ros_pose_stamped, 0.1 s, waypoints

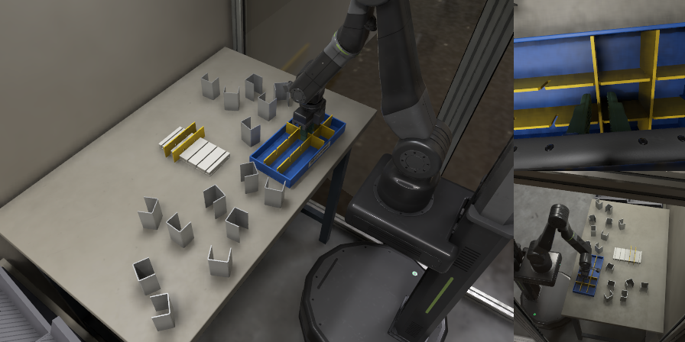R 399 -41 37, 0 0 -100, -6 -100 0, 20. Base. Camera -22 839 960, 38 -54 -75, -82 -57 0
pose: {position: {x: 0.3988, y: -0.0413, z: 0.0374}, orientation: {x: 1.000, y: -0.031, z: 0.001, w: 0.002}}
gripper: {position: 0.0200}
base: {forward: 0.0000, left: 0.0000, turn_left: 0.000}

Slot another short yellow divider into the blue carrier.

pose: {position: {x: 0.3988, y: -0.0412, z: 0.0527}, orientation: {x: 1.000, y: -0.031, z: 0.001, w: 0.002}}
base: {forward: -0.0002, left: -0.0001, turn_left: 0.000}
